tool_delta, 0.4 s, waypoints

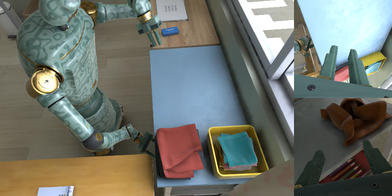R -7 1161 388, 79 44 -42, -46 -2 -89, 66. L 8 684 775, 38 85 -37, 86 -48 -20, 20. Base. Camera 1695, -5 83 55, 100 6 0

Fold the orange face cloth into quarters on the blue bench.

R493500508500497500500 L500500499 B500500500
